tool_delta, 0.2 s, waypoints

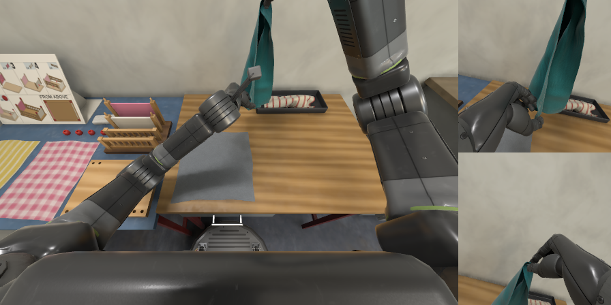R 92 101 489, -16 84 52, 17 -50 85, 0, tips 16 39 126, 16 53 126, 6 45 65, -10 41 58, -22 41 53. L 69 343 426, 64 67 38, 43 9 -90, 20, tips 15 -28 124, 21 -63 125, 4 -63 125, -12 -63 122, -28 -66 109. Base. Head 0 54. Camera 1358, 0 84 54, 100 0 0

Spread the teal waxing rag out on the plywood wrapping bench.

R500500500500500500501t500513497i502488496m500500500r500500500l501499500 L500500500500500500492t500496500i500505500m500505500r500505500l500505500 B500500500
